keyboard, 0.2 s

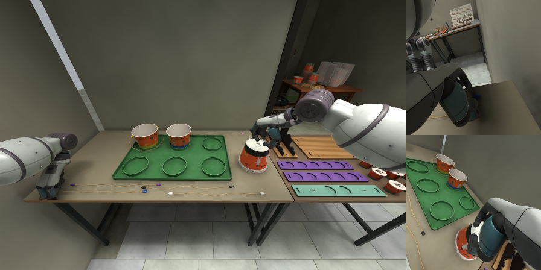R 269 387 487, 0 100 0, -50 0 87, 10, tips 24 37 133, 26 80 135, 8 54 93. L -715 604 383, -26 97 -4, -25 -3 97, 10, tips 24 -37 133, 26 -79 135, 9 -54 93. Base. Head 0 35. Camera 1412, 0 57 82, 100 0 0

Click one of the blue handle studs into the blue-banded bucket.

L> a3 f3 s1
